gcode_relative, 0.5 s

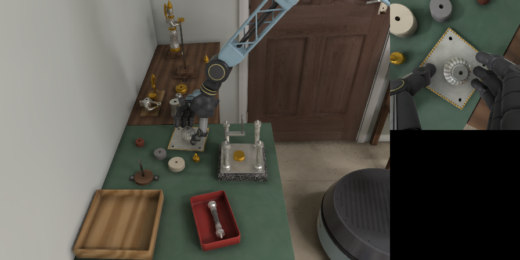R 875 293 48, 41 17 -90, 64 -75 15, 71, tips 0 -49 176, 30 46 178, 0 46 179, -30 46 178. Camera 512 1175 808, 28 -73 -62, -95 -30 -8

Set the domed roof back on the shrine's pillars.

G91 G1 X3.9 Y1.7 Z-8.3 A0.1 B0.2 C0.0 S71.6
